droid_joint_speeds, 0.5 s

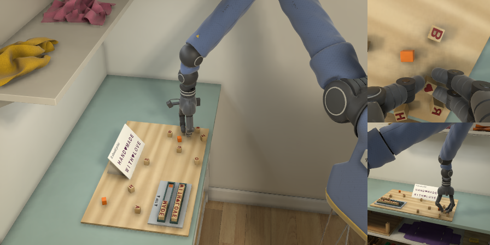R joints 8 123 -51 117 -42 11 -149, 346 -788 837, -2 -3 -100, -27 -96 4, 9, tips 0 -17 176, 15 13 177, -15 16 178. Torso joints 621. Base. Camera 1017 576 1920, -36 -74 -57, -90 43 1

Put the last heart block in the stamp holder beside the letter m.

[-0.08, -0.03, 0.51, 0.15, -0.36, 0.06, 0.97, 1.00, 0.000, 0.004, -0.001, 0.000, -0.003, -0.001, 0.000, -0.005, -0.002, -0.001, 0.000, 0.000, 0.002]
